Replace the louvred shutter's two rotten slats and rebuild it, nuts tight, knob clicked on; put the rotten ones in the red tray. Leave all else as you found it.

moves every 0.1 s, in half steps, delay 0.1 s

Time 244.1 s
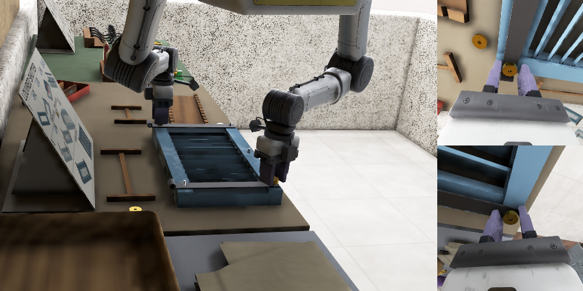C521 R543640566499600500575500566028e593583630 L467639652500600500529500404031e457579573

hold
hold
hold
hold
R500498498498544500500 L500500500500544500500
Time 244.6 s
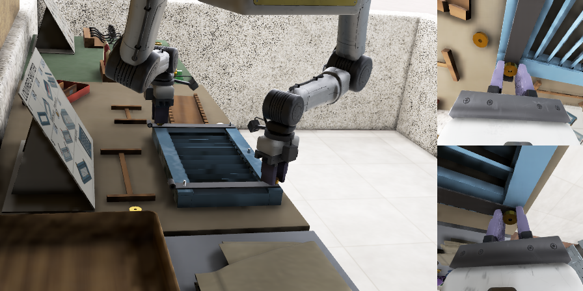C521 R543640566499600500574500568024e593583630 L467639652500600500530500405024e457579573

R500498498498586500500 L500500500500588500500
R500498498498608500500 L500500500500608500500e457482510
R498498498498610500500 L500500498502610500500
R498498498498612500500 L500500498502610500500
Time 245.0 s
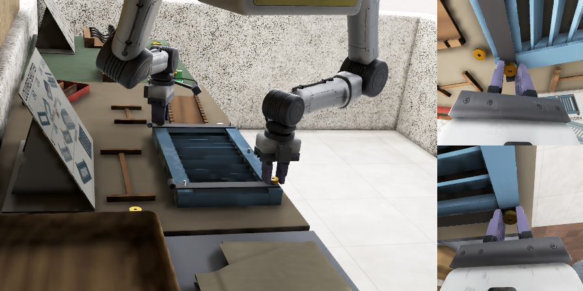C521 R543640566500600500599500517024e601584623 L467639653500600500473500404024e452577574

R498498498500612500500 L500500498500610500500
R498498500500612500500 L500500498500610500500
R498498500500612500500 L500500498500610500500
R498498500500610500500 L500500498500610500500e470474517
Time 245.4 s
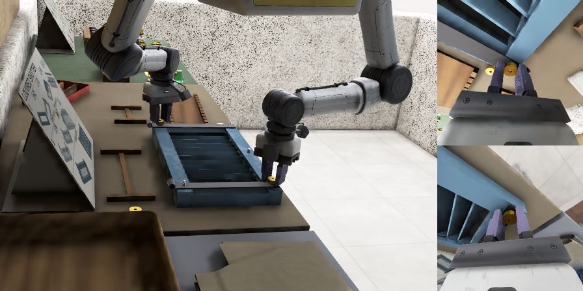C521 R543640565500600500581500441024e612584608 L467639653500600500413500451024e445574576

R498498500500610500500 L500500498500610500500
R498498502500610500500e528490428 L500500498500610502500
R498498502500610500500 L500500498500610502500
R498498502500610500500 L498500498500610502500
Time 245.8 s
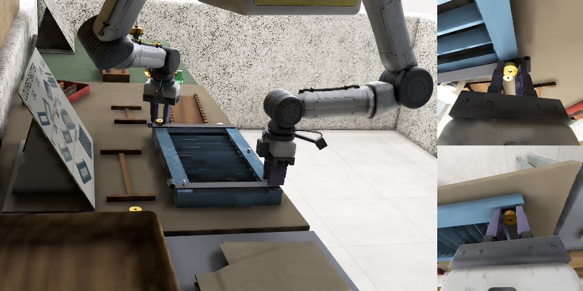C521 R544640565500600500516500401024e619582593 L468639653500600500404500527024e440569580

R498498502500610500500 L498500498500610502500
R497498504500610500500 L498500498500612502500
R497498504500608500500e506476416 L498498498500610502500
R497498504500600500500 L498498498500600502500
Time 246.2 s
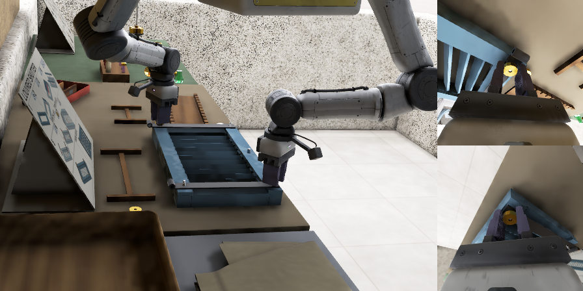C521 R544640565500600500441500419024e623578575 L468639652500600500451500587024e436564583

R497498504500590500500 L500498500500588502500
R497498504500578500500 L500498500500578500500
R497498504500570500500 L500498500500572500500e489482514
R499498504502566500500 L500498500500568500500
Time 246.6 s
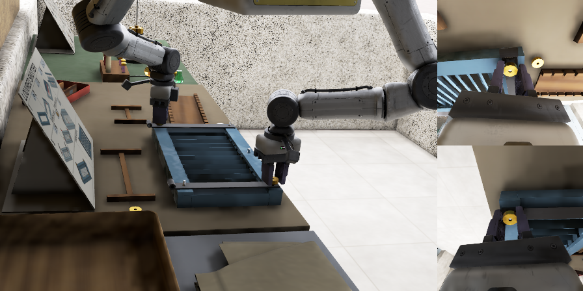C521 R543640565500600499404500473024e621572556 L468639652500600500516500599024e434560586

R499498504502560500500 L500498500500560500500
R499498504502544500500e490486468 L500498500500544502500
R499498504500528500500 L500498500500528502500
R499498504500520500500 L500498500500520500500
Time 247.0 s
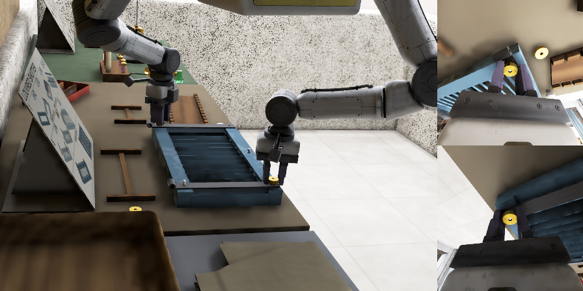C521 R543640565500600500400500502024e620570549 L467639652500600500543500590024e433558587

R499498504500518500500 L500498500500520500500
R499498504502518500500 L500498500500520500500
R499498504502516500500 L500498500500518500500
R500498502500512500500 L500498500500512500500
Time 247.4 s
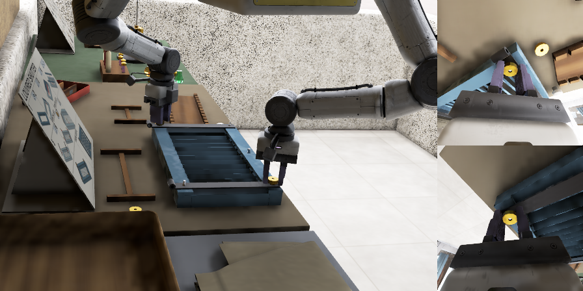C521 R543640565500600500401500512024e619569547 L468639652500600500553500585024e433557588

hold
R500498502
hold
R500500500500500500500
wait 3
R500500500500500500512 L500498502500504500512
hold
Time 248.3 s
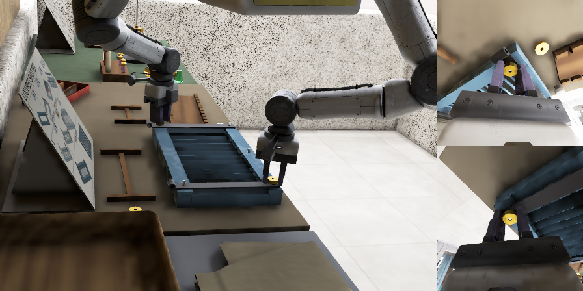C521 R543640565500600500401500515025e618568546 L468639652500600500555500584024e433557588

hold
hold
hold
hold
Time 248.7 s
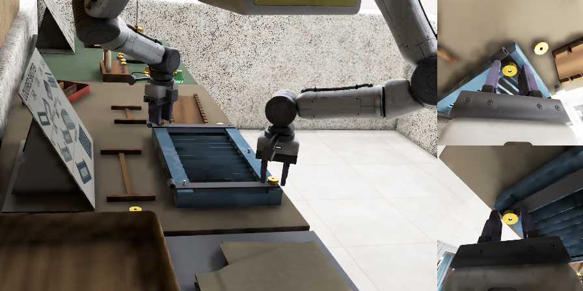C521 R543640565500600500401500515037e618568546 L467639652500600500556500583036e433557588

R500498500 L500500498
R500478502500502500500 L501482496
R497454506 L500458492500498500500
R481446523500482500500 L499450463500480500500
R462456548500456500504 L498462426500456500504
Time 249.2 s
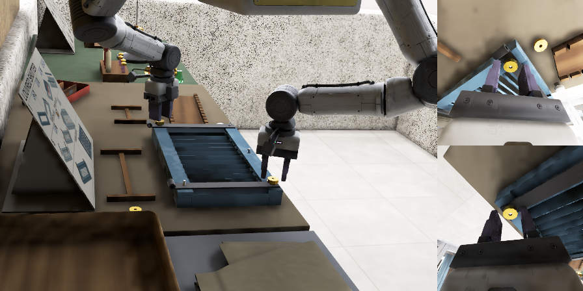C521 R543634566500600499401500515037e619568545 L468633651500600500555500584036e427555585

R442474579502430500500 L496482391500436500500
R428488600500414500500e448588635 L498494371500426500500
R421498613500404500500 L500502362498420500500
R419500617500400500500 L498502359498420500500
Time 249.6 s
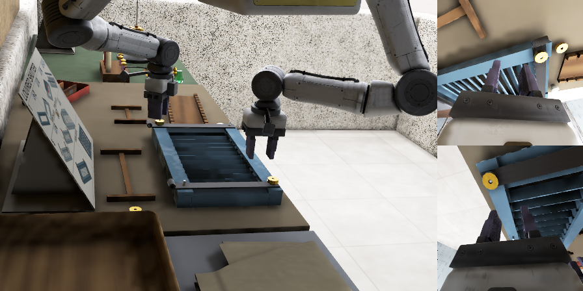C521 R533630580500600500404500472041e612579561 L467630632500600501520499598040e418558572

R419500613500400500500 L499504357498420500500
R419500613500402500500 L499504357500418500500
R421500613500402500500 L498502359500418500500
R421500613500402500500 L498502359500420500500
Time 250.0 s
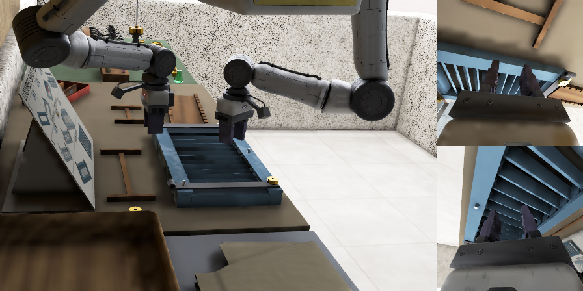C521 R516630603500600500445500417041e597590594 L467630604500600500464499593040e412564547

R419500613500400500500 L498502359500420498500e491496368
R419500613500402500500 L498502359498420498500
R419498615500402500500 L498502359498420500500
R421498613500400500500 L498502361498420500500
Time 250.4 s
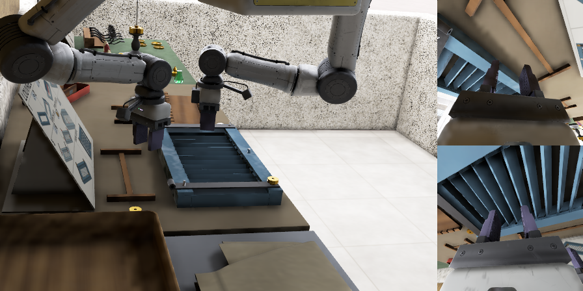C521 R498630629501600500521500402041e577585630 L466630571500600500415500553040e410562512

R422498611500400502500 L498502361500420500500
R420500611500402502500 L497500365500422500500
R422500609500402502500 L499506388500432500500
R428500602500404500500 L499512420500444500500
